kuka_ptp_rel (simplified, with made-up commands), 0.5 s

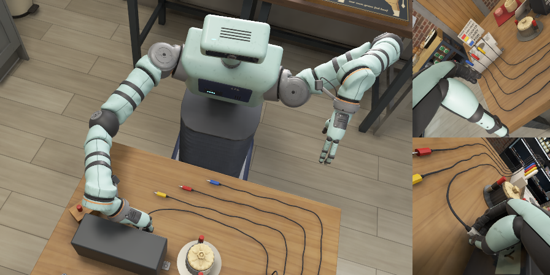R joints 94 44 -38 56 131 -107 -22, 684 -140 45, 0 0 -100, 6 100 0, 7, tips 13 29 104, 20 49 105, 5 48 105. L joints 66 140 -8 120 151 -83 58, 417 308 275, 0 0 -100, -100 0 0, 81, tips 13 10 103, 18 -89 104, 3 -90 105. Torso joints 81. Base. Camera 1040 31 1110, -56 -4 -83, -21 97 9

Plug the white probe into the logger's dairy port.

R: PTP_REL {A1 1.62, A2 -1.74, A3 0.11, A4 -5.76, A5 -0.18, A6 -1.15, A7 -2.87}
R: GRIP(0.0)
L: PTP_REL {A1 -0.53, A2 -0.09, A3 0.31, A4 -0.15, A5 -0.14, A6 0.11, A7 0.01}
